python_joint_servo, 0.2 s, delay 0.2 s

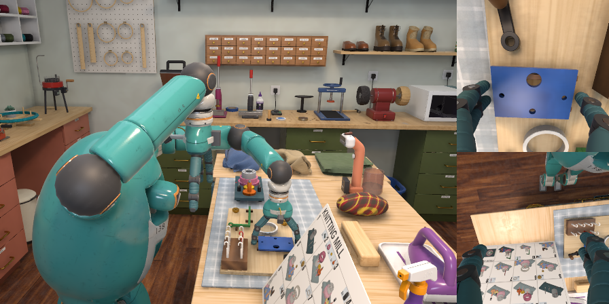R joints 119 88 -59 117 130 -112 -23, 307 -257 1218, 0 0 -100, 0 100 0, 126, tips 0 -75 146, 12 74 147, -12 74 147. L joints 97 38 -78 86 -89 84 -111, 495 44 918, 0 0 -100, -100 -2 0, 120, tips 0 69 146, 12 -68 147, -12 -68 147. Torso joints 468. Base. Camera 435 -989 1540, -9 95 -30, 100 9 1
right.servo_j([2.070, 1.539, -1.023, 2.045, 2.271, -1.956, -0.406])
right.gripper.move(0.126)
right.move_thumb(0.000, -0.075, 0.146)
right.move_index(0.012, 0.074, 0.147)
right.move_middle(-0.012, 0.074, 0.147)
left.servo_j([1.691, 0.667, -1.367, 1.509, -1.548, 1.469, -1.929])
left.gripper.move(0.120)
left.move_thumb(0.000, 0.069, 0.146)
left.move_index(0.012, -0.068, 0.147)
left.move_middle(-0.012, -0.068, 0.147)
torso.move(0.468)
base.move(0.000, 0.000, 0.000)

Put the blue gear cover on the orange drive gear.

left.gripper.move(0.108)
left.move_thumb(0.000, 0.064, 0.146)
left.move_index(0.012, -0.059, 0.147)
left.move_middle(-0.012, -0.060, 0.147)
